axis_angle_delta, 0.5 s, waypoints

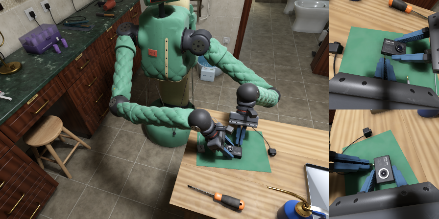R 704 507 21, -1 66 -75, 100 3 1, 45. L 652 538 23, 65 3 -76, 5 -100 0, 5. Camera 1192 429 753, -64 -26 -73, -31 95 -7

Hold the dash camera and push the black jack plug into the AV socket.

right position: -0.1 0.0 0.0; rotation: -0.15 0.29 0.95 0.1; gripper: 3.5
left position: 0.2 0.0 0.1; rotation: -0.33 -0.73 -0.60 0.8; gripper: 0.0
